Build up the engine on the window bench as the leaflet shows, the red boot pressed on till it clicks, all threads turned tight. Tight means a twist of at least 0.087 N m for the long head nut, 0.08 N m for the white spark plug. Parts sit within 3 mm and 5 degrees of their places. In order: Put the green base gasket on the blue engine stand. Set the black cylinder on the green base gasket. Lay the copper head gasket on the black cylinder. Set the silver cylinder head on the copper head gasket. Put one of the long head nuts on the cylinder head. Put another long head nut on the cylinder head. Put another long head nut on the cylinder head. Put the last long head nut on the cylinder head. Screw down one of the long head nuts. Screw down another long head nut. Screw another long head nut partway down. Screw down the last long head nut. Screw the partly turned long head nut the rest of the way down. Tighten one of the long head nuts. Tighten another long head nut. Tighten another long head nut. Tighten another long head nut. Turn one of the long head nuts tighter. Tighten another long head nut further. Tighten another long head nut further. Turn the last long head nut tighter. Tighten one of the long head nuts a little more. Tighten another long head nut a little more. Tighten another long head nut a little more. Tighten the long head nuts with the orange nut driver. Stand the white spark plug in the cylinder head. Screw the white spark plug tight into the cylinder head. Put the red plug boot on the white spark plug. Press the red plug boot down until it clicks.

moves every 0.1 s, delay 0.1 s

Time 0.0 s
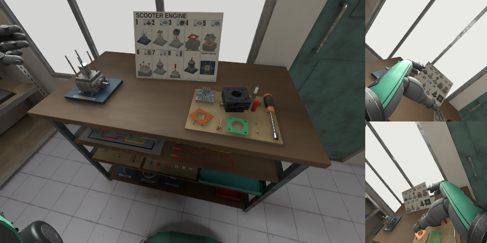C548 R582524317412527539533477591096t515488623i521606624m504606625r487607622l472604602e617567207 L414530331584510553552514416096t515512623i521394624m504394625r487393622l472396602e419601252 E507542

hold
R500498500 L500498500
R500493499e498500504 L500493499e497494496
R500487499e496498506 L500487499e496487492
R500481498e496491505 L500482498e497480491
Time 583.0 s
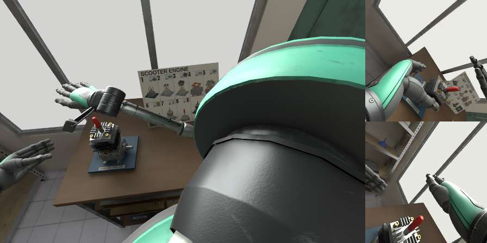C547 R413596347460588525426453548031t554603575i528644596m503653601r483645597l460622586e529596318 L387608318574512566565465433096t515512623i521394624m504394625r487393622l472396602e422591205 E446548

R500532501t501501499
R500524500
R500513500t501500500
R500505499
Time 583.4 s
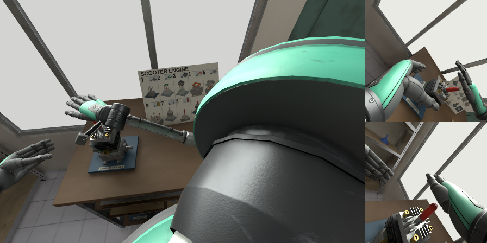C547 R412609347460588525426453548029t555604574i527643597m504653602r483645597l460622586e532599313 L387608318574512566565465433096t515512623i521394624m504394625r487393622l472396602e422591205 E446548

hold
hold
hold
R500501501
R500503501500501499500
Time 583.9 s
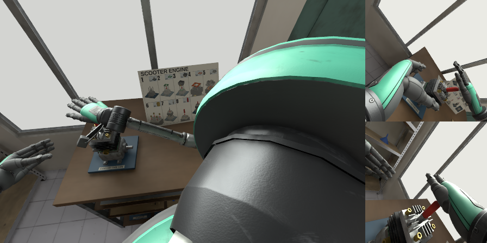C547 R412611347460588525426453548029t555604574i527643597m504653602r483645597l460622586e532599313 L387608318574512566565465433096t515512623i521394624m504394625r487393622l472396602e422591205 E446548

R500504500
R500504500
R501505500
R501505500
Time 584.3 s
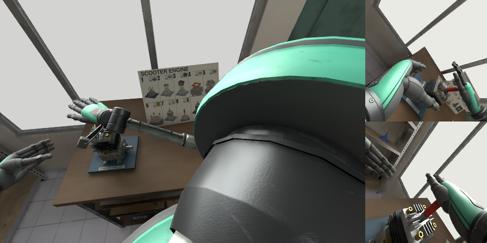C547 R412613347461589526426453548029t555604574i527643597m504653602r483645597l460622586e532599312 L387608318574512566565465433096t515512623i521394624m504394625r487393622l472396602e422591205 E446548

R500505500
R500505500
R500505500
R500505500
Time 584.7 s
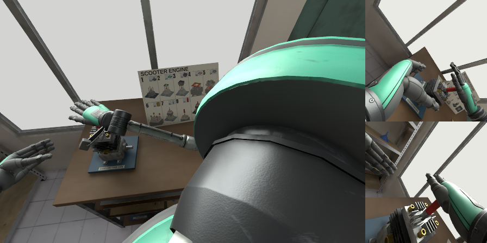C547 R412615347461588526426453548029t555604574i527643597m504653602r483645597l460622586e532600311 L387608318574512566565465433096t515512623i521394624m504394625r487393622l472396602e422591205 E446548

R500505500
R500505500
R500505500
R500505500
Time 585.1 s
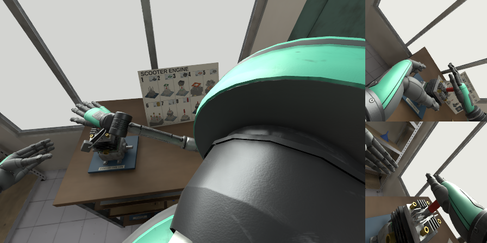C547 R412617347461588526426453548029t555604574i527643597m504653602r483645597l460622586e532600311 L387608318574512566565465433096t515512623i521394624m504394625r487393622l472396602e422591205 E446548

R501506500
R500499500
hold
hold
